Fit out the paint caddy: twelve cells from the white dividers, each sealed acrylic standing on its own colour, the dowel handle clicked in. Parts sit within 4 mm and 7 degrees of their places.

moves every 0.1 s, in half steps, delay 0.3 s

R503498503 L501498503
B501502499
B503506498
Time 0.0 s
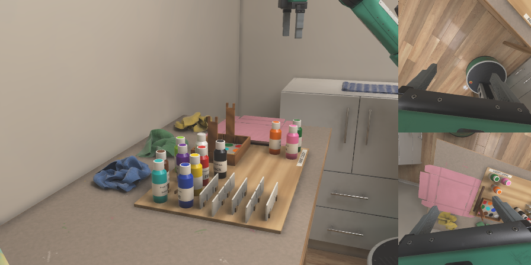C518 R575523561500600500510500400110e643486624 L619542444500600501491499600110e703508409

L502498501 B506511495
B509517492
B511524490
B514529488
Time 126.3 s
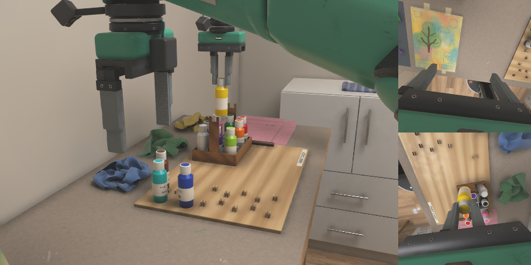C518 R517548498500600500407500537023e594509549 L483542367501600501537499593110e542508297

R513540517e511520517
R505524504
hold
hold
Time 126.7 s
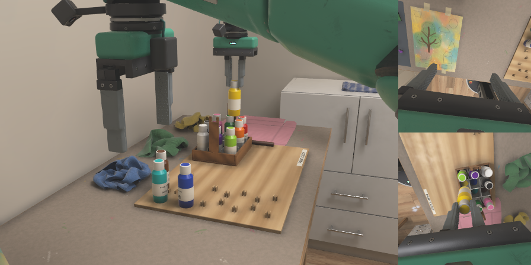C518 R526553512500600500407500537023e606514559 L483541367501600501537499593110e542508297

hold
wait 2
R502498499
hold
hold
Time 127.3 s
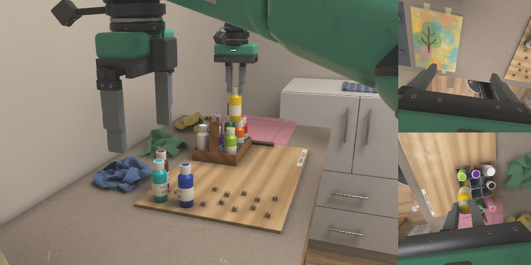C518 R526557512500600500407500537023e606516560 L483541367501600501537499593110e542508297

hold
R503506500
R504514502
R504526502
R503542500
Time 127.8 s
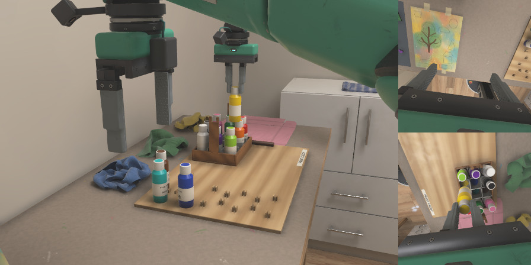C518 R526557512500600500407500537023e606515560 L483541367501600501537499593110e542508297

R503564500
R503580500
R502578499e495530509
R502562499e494522505
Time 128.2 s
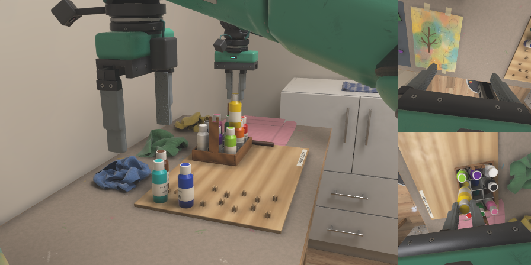C518 R526563512500600500407500537023e606518561 L483541367501600501537499593110e542508297

R503542500e496518505
R503528500e494514502
R503514500e498506501
hold
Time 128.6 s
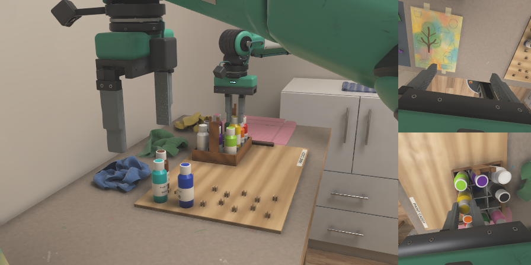C518 R526579512500600500407500537023e605525563 L483542367501600501537499593110e542508297

hold
hold
R503498500500500500510
R503498500500500500508
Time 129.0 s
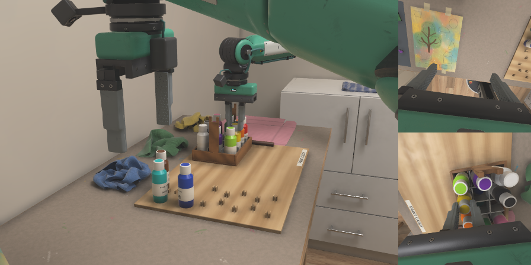C518 R526583512500600500407500537023e605526564 L483541367501600501537499593110e542508297

hold
hold
R500488500
R500470500
R497448492
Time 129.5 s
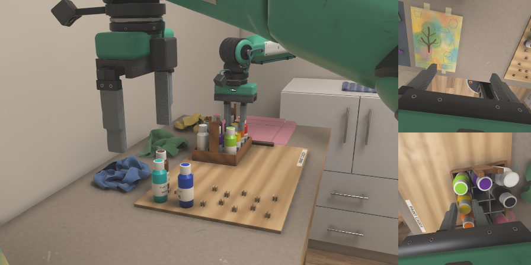C518 R526583512500600500407500537031e605526564 L483541367501600501537499593110e542508297

R487428483
R467430465
R449452444
R438478429e426478441
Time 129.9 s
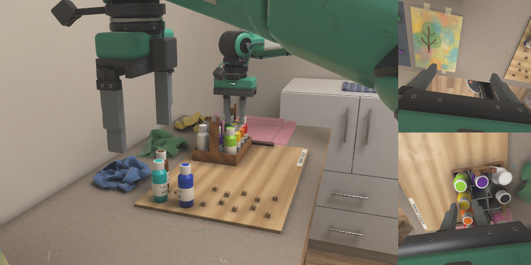C518 R525577512500600500407500537031e605524563 L483541367501600501537499593110e542508297

R432492426e423484436
R432498426e423492433
R432500426e425498429
R432498426e430502426
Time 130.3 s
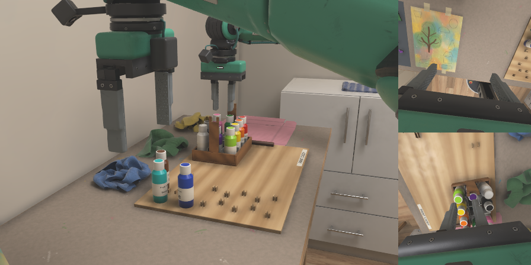C518 R515567500500600500407500537031e593518553 L483542367501600501537499593110e542508297

R432498426e430506420
R434498427e435508416
R432498426e439510411
R436508431e443518413
